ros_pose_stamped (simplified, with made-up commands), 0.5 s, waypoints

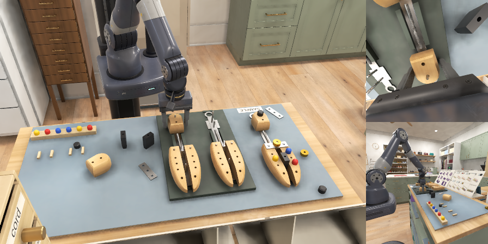R 469 103 43, 0 1 -100, -16 -99 0, 66. Base. Camera 1285 -153 766, -72 25 -64, 32 95 1
pose: {position: {x: 0.4686, y: 0.1031, z: 0.0426}, orientation: {x: -0.997, y: 0.081, z: 0.001, w: 0.003}}
gripper: {position: 0.0661}
base: {forward: 0.0000, left: 0.0000, turn_left: 0.000}

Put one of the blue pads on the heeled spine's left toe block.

pose: {position: {x: 0.4680, y: 0.1021, z: 0.0880}, orientation: {x: -0.997, y: 0.083, z: 0.000, w: 0.003}}
base: {forward: 0.0000, left: 0.0001, turn_left: 0.000}
